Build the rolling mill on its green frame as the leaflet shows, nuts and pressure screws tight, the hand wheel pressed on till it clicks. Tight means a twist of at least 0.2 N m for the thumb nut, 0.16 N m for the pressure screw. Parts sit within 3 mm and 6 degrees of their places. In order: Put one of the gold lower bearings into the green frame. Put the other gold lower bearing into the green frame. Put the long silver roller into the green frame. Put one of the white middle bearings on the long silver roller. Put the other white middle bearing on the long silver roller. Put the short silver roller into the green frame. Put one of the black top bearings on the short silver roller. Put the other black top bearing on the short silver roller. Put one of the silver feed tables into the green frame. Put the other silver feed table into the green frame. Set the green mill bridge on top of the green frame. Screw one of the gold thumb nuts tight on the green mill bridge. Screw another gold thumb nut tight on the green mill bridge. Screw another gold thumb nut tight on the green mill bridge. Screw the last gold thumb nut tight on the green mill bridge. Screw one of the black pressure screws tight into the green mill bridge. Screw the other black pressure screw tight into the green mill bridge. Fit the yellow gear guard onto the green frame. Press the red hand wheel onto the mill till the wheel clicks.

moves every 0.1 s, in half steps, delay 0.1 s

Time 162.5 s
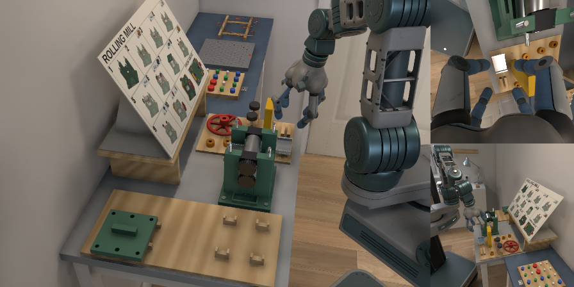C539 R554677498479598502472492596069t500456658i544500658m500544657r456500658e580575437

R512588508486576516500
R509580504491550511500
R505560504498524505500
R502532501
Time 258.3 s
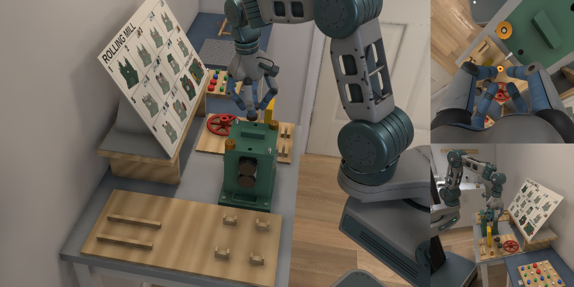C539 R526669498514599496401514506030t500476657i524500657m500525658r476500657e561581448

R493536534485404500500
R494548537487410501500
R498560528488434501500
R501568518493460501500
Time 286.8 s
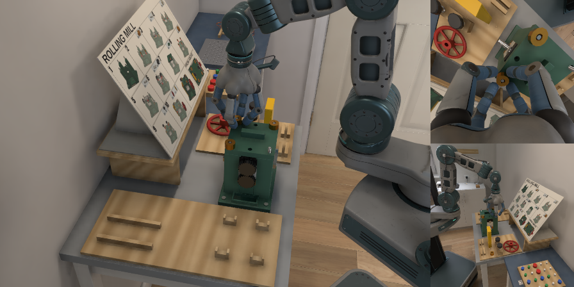C539 R515669484500600500473500404030t500476658i524500657m500524658r476500658e575575456

R500500500500390500500t500506500i495500500m500495500r506500500e505500513
R500500500500430500500t500502499i499500499m500499499r502500499
R500502500500472500500t500504498i494500497m500494497r506500497
Rt500506497i491500496m500491496r509500496
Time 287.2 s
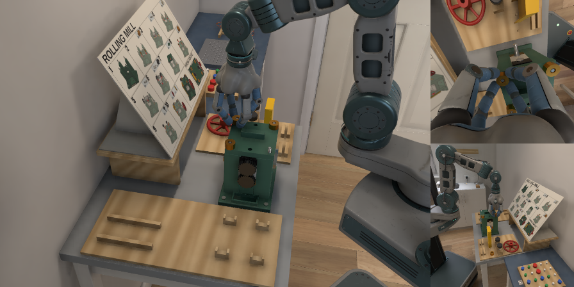C539 R515669484500600500536500407023t500480658i521500658m500522658r479500658e576575459

R502500501r509500496
hold
R502500501500528500500t500510495i486500493m500485493r515500492
R502500501500574500500t500516491i476500487m500475486r525500486
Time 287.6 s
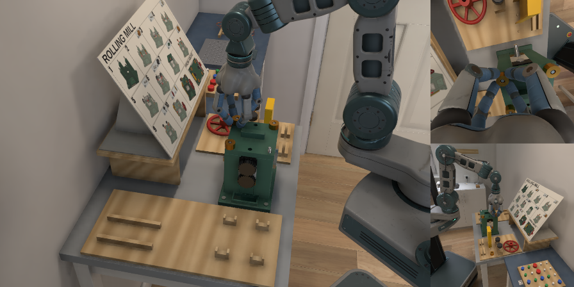C539 R515669484500600500535500406021t500481658i520500657m500521657r480500658e576575459

R500500500500606500500t500519489i472500483m500471482r530500482
R500500500500618500500
R500498500500620500500r529500482
R500498500500618500500
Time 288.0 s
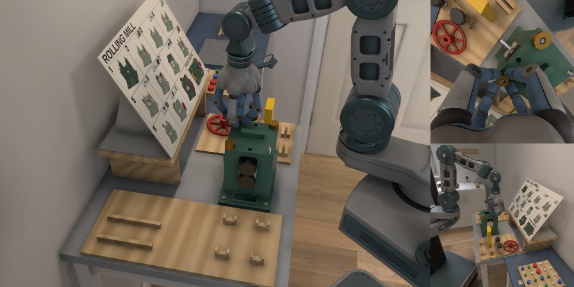C539 R515670484500600500461500408019t500482657i519500657m500520657r481500657e575575456

R500500500500618500500e487500475
R500500500500620500500
R499500502501620498500
R499500502501618498500
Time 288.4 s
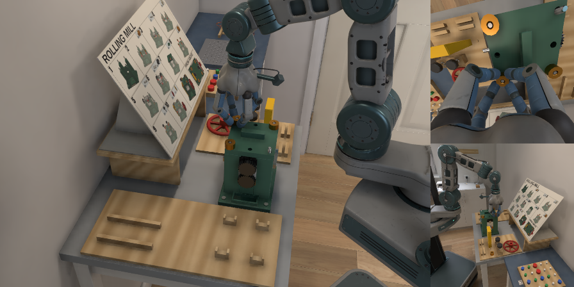C539 R515670484500600500404500471019t500482657i519500657m500520657r481500657e572575452

R499500502502618501500
R499500502502620501500
R499500502500620500500
R499500502500620500500
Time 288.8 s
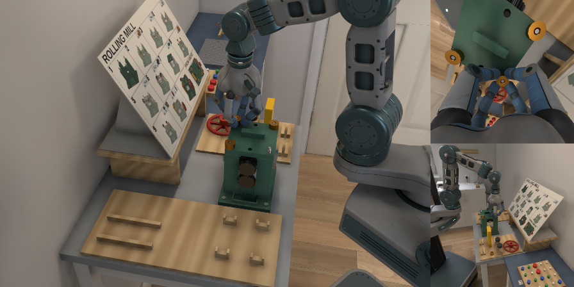C539 R515670484500600500416500555019t500482657i519500657m500520657r481500657e570575448

R498500504500620500500
R502500501500620500500m500474484
R502502495498620499500t500524488i474500484m499481488r532500479
R501502492500622500500m499484491r526500484
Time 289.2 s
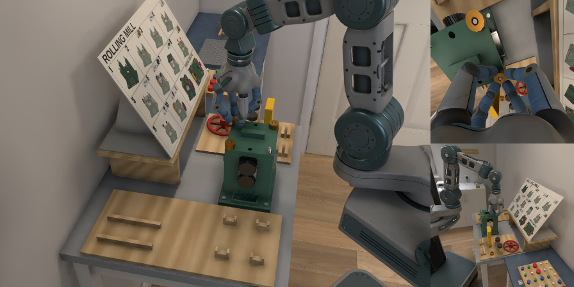C539 R515669485500600500487500599019t500476658i519500657m500513654r482500657e569575446

R500502491500620500500
R499502493501620498500i474499485r526499484
R496502494501620498500i474498484r526498483
R495502496502620501500i473498484r526498484
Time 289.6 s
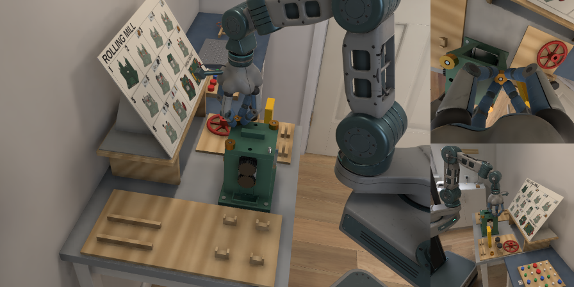C539 R516669485501600500568500573019t500477658i519500657m500515655r482500657e567576444

R494502499502622501500i473497484m499480488r526497484
R495504502500622500500t500523488i471497483m500478487r526497484
R500504504500596500500t500520489i471497482m500474484r527497483
R503502503500552500500i472497483m500473484r528497483
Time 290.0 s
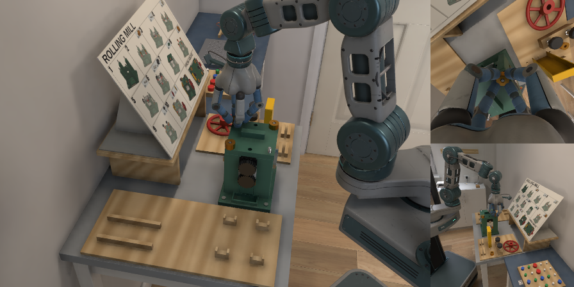C539 R515669484500600500600500499019t500482657i520500657m500520657r482500657e566577441

Rt500518490i472497483m500471483r528497483
R505502502500506500500i472497483r528498483
Ri472498483m500470483r528498483
Rt500513493i478498488m500477488r521498488
Rt500505498i492499497m500492497r508499497
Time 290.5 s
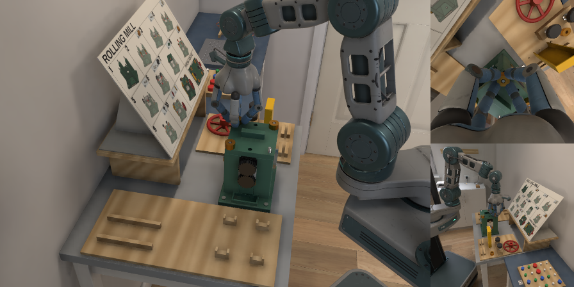C539 R514669484500600500599500486019t500483656i519500657m500522657r482500657e566577441

Rt500499500i501500500m500501500r499500500
Rt500497500i503500500m500503500r497500500
Rt500496500i504500500m500505500r497500500
R502504501t500498499m500504500r498500499
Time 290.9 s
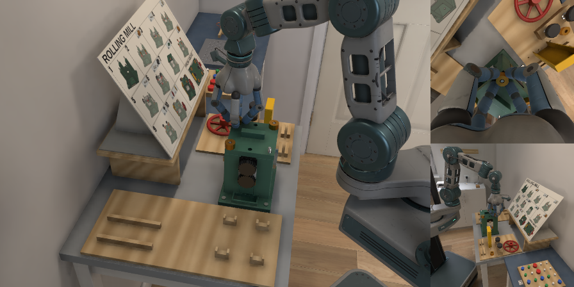C539 R515669484500600500599500485025t500480657i521500657m500524658r478500658e566577441

Ri502500500m500501500
R501502498m500501500
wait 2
R500488500
R500474500
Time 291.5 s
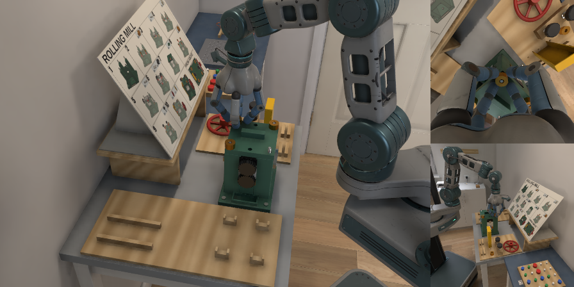C539 R515670484500600500599500484028t500478656i524500657m500525657r476500657e566577441

R500466500t500499500r499500500
R500468500t500498501i501500500
R500480500t500497501m500499500
Rt500498501r499500500
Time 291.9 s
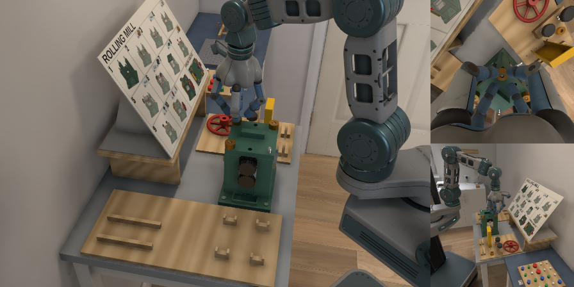C539 R515664484500600500599500485030t500477656i524500657m500526657r476500657e568576440

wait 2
Rt500499500
Rt500499501i501500501m500501501r499500501
Rt500490504i514500504m500510504r485500505
R502500501t500468507i545500506m500532507r451500506
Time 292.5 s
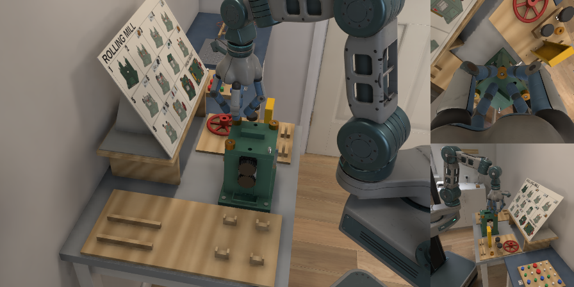C539 R515663484500600500599500485033t500474658i526500658m500526658r474500658e568576440

Rt500451503i574500495m500553503r423500493
Rt500446496i573500484m500556496r422500479
Rt500463493i550500482m500540493r447500477
Ri525500487r480500488
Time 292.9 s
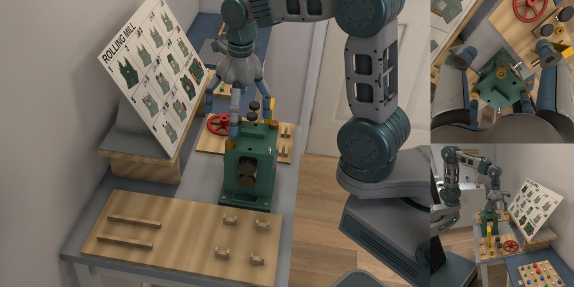C539 R515663484500600500599500485144t500417661i600500654m500580662r395500652e568576440

Ri514500490r488500490
Ri509500492
R501500503500498500500t500506500i508500493m500495500
R510500518499486502500t500513500m500488500
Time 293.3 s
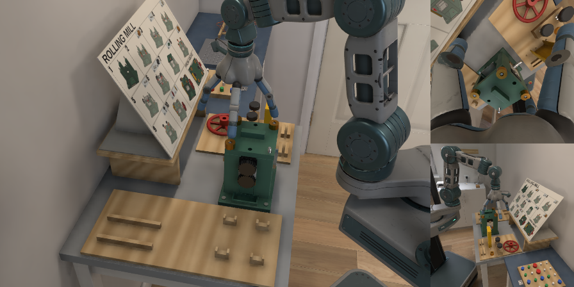C539 R515663484500600500599500485160t500407657i620500642m500593658r378500639e568576440

R525500538499472506500t500512500m500488500
R541498565499448513500t500512500m500489500
R552492583499428517500t500512500m500489500e527496537
R556486595502416521500t500512500m500490500
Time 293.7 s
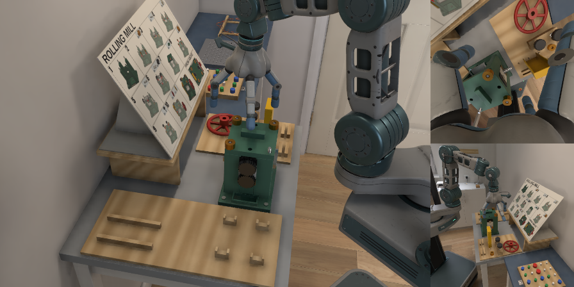C539 R521662494494600499599506514136t500423658i624500639m500579658r376500638e571575443

R556484595505412522500t500512500m500490500
R553488596509410524500t500512500m500490500
R552494594511410525500t500512500m500490500
R548504588514412526500t500512500m500490500
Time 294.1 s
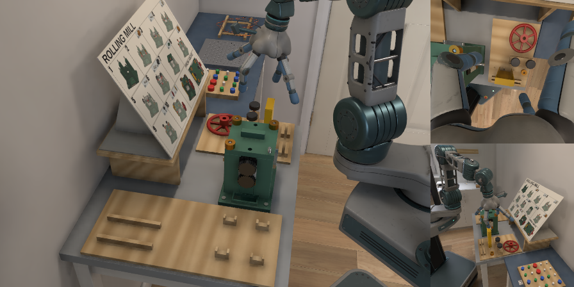C539 R532660514480598495568518571108t500439658i624500638m500566658r376500638e577575455

R543518579517412525500t500512500m500489500
R538540567521414527500t500512500m500489500
R531562553523418528500t500512500m500488500
R524586535522432525500t500512500m500488500
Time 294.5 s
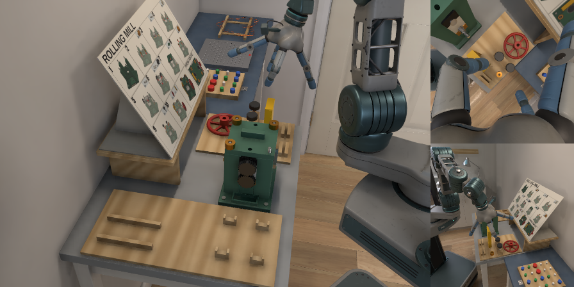C539 R541665529466594490508513599080t500455658i624500638m500554658r376500638e582577473

R518600519518448519500t500513500m500487500
R510592507513470510500t500513500m500487500
R504578500507486503500t500506500m500486500e492526532
R502570496t500506499m500486499e489526524
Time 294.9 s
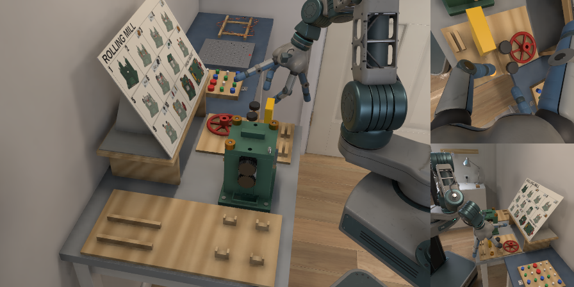C539 R544684533458590488474501597049t500471658i624500638m500539658r376500638e585582487

R501568498t500504499m500495498
R503560499t500511496i498500502m500488495r503500503
R501546498t500502499i500500499m500495498r500500501
R501526498t500506497i498500502m500485495r504500503
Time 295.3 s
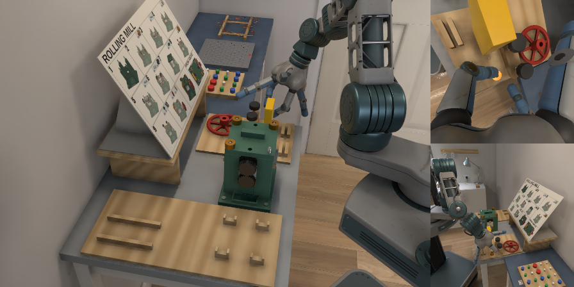C539 R544698533459590488473501596028t500479655i623500639m500526655r377500639e584588493

R500510500t500495503i501500499m500501503r499500499
Rt500501500i500500499m500498500r500500499
Rt500508497i497500502m500489495r504500504
Rt500497501i501500499m500504502r498500499
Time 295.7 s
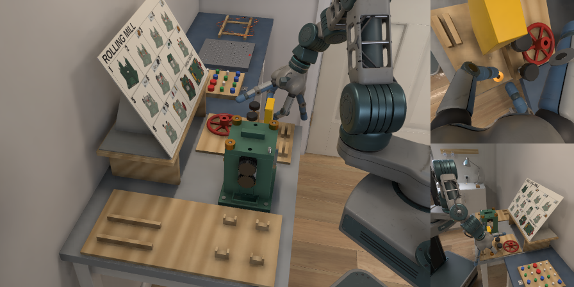C539 R544700533459590488473500596024t500478656i623500639m500521655r378500639e584589495

R500506500
R500516500
R500526500
R502528501
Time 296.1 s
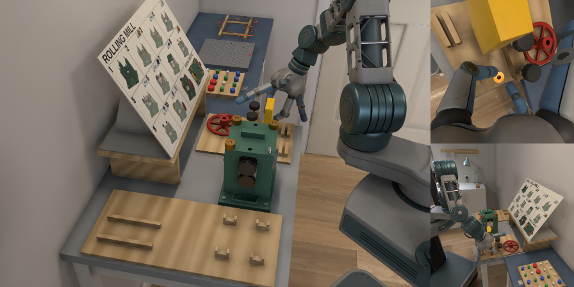C539 R544702533459590488473500596031t500475657i624500638m500524657r377500639e583590496

R502526501
R500522500
R500516500
hold
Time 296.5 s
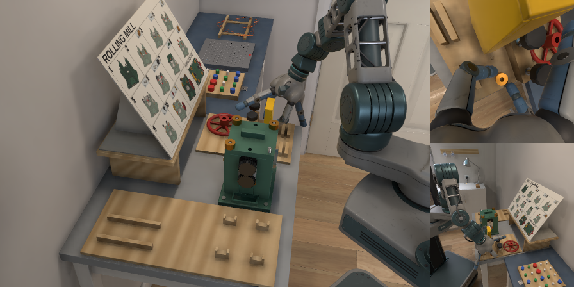C539 R544708533459590488473500596032t500475657i624500638m500525657r376500638e583593499

hold
Rt500505500m500496500
hold
Rt500505500m500495500
Rt500505500m500495500
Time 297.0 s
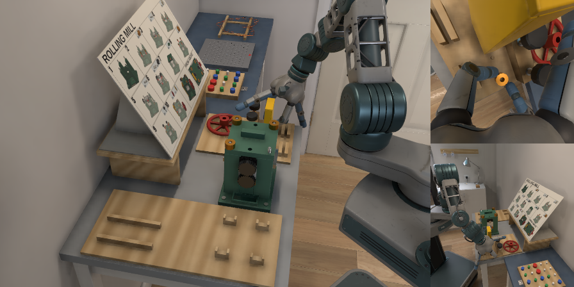C539 R544708533459590488473500596026t500478657i624500638m500523657r376500638e583593499

Rt500501500m500495500
Rt500503498i499500501m500495498
Rt500507496i494500505m500490494r503500503
Rt500511494i493500506m500486492r507500506
Rt500510495i493500506r507500506
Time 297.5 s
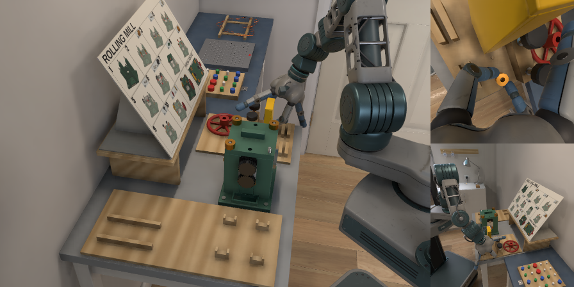C539 R544708533459590488473500596022t500479657i623500639m500520657r377500639e583593499

Rt500509496i493500505r507500506
R500496500i493500505r507500505
R500484500i493500505r507500505
R500472500t500507497i493500505m500489495r507500505
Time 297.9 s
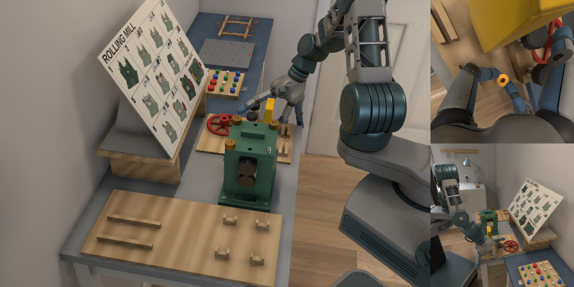C539 R544708533459590488473500596020t500480656i614500646m500520657r385500646e583593499

R500468500t500504498i493500505m500493497r507500505
R500474500t500503499i494500504m500495498r504500502
Rt500504499i497500501m500494498r499500499
R501496498t500505498m500492496r498500499
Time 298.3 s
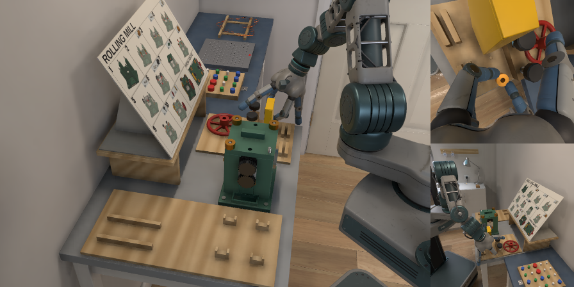C539 R544702533459591489473500596021t500480657i606500652m500520657r393500652e584590496

Rt500506497i498500501m500490495r503500502
Rt500507497i494500503m500488495r504500502
R501496498t500508497m500487494r501500500
R506480492t500509496m500486493r501500500
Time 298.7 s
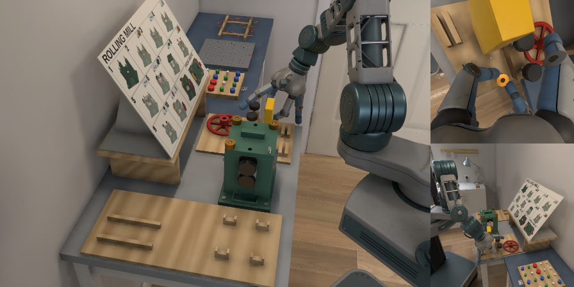C539 R544702533459590488473500596021t500480657i602500653m500520657r395500652e584590496

R511456481500498500500r504500502
R519426467i498500501r506500503
R525406454500496500500
R526396442500494500500r504500502
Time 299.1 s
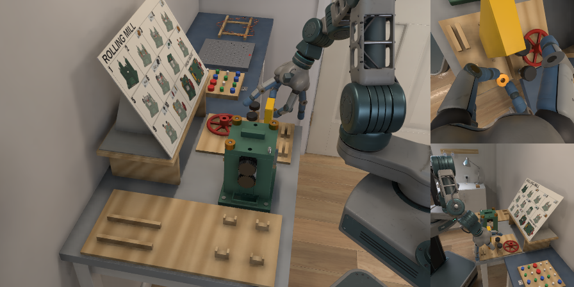C539 R546693529459591488473500596020t500481657i598500655m500520657r398500654e585584488

R522396433500492500500
R515402423500490500500
R510410415498488499500
R500424403498486499500
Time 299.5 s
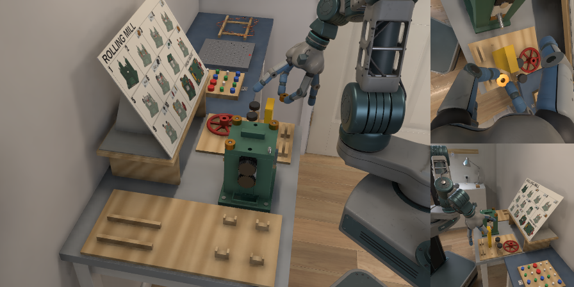C539 R551671515460591488468498595020t500481657i597500656m500520657r401500655e587575465

R490440392498484499500
R478462385497482501500
R469480380497482501500e482504404
R461500383497484501500e480504408
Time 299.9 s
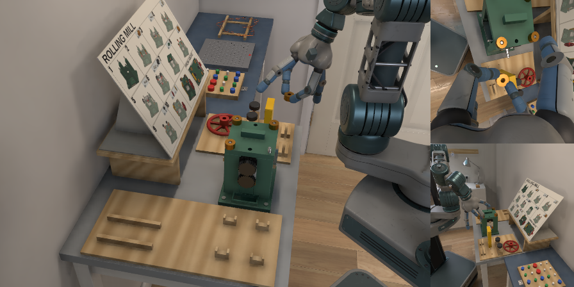C539 R549658493461591484458498591020t500481657i597500656m500520657r402500656e585574442

R454516383497484501500e487502413
R453528386498484499500t500507497m500488494r501500500e497498424
R457530397500484500500m500486494e506494434
R465526416500488500500t500508496m500486493
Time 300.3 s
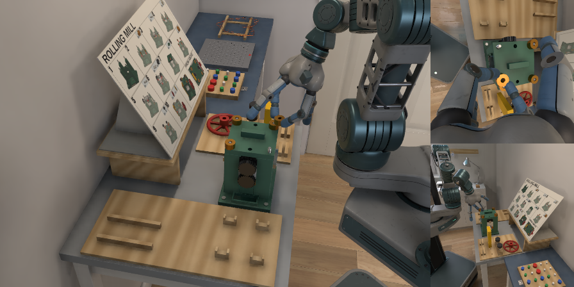C539 R540661468463590479448499586020t500481657i597500656m500520657r402500656e582574423

R476518441500492500500
R488510473
hold
Rt500505498m500490495
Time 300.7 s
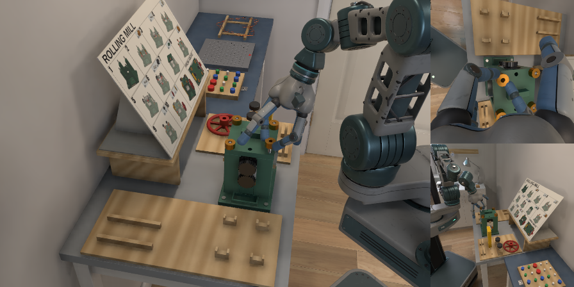C539 R534665455464591477443499582020t500481656i597500656m500520657r403500656e584574416

R500498500t500502499i501500499m500494497r499500500
Ri504500498r496500499
Rt500503499i505500498r495500498
R500504500i505500498r496500498
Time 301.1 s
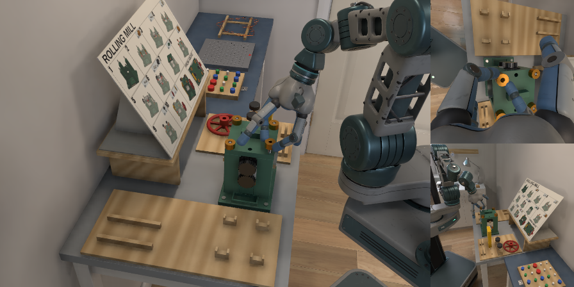C539 R534665455464590477443499582021t500480657i598500656m500520657r402500655e584574416

R500512500
R501516498i502500499r498500499
R503516499
R502512501
